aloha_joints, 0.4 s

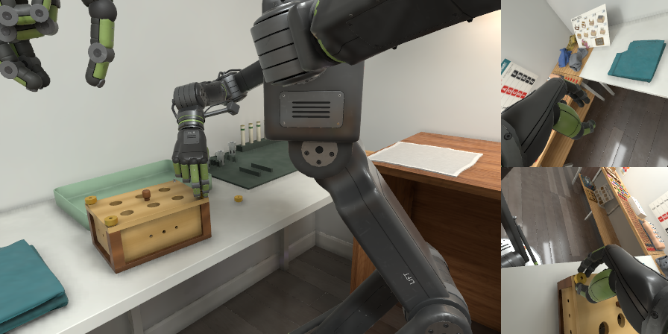R joints 64 29 -86 121 79 -59 -21, 268 31 884, 0 -1 -100, -32 95 -1, 17, tips 14 32 124, 24 64 125, 6 63 125, -10 40 59, -21 40 54. L joints 73 138 -44 128 110 -72 19, 207 481 1176, 1 0 -100, -94 -33 -1, 34, tips 15 -22 124, 23 -71 125, 7 -71 125, -10 -41 66, -21 -39 60. Torso joints 435. Base. Camera -26 768 1192, 22 -92 -31, -97 -22 -3
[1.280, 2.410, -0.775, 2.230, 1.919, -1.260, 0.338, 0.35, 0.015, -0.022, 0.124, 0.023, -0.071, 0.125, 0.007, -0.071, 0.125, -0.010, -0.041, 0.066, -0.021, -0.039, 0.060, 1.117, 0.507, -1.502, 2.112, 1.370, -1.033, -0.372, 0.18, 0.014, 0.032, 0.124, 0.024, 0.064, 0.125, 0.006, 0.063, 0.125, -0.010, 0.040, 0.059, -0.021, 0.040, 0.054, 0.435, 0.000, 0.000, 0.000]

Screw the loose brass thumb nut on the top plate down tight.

[1.283, 2.411, -0.782, 2.232, 1.915, -1.257, 0.337, 0.35, 0.015, -0.022, 0.124, 0.023, -0.071, 0.125, 0.007, -0.071, 0.125, -0.010, -0.041, 0.065, -0.021, -0.039, 0.060, 0.908, 0.518, -1.426, 2.337, 0.705, -1.232, 0.520, 0.02, 0.018, 0.046, 0.119, 0.023, 0.056, 0.122, 0.006, 0.057, 0.122, -0.011, 0.042, 0.056, -0.021, 0.040, 0.052, 0.436, 0.000, 0.000, 0.000]
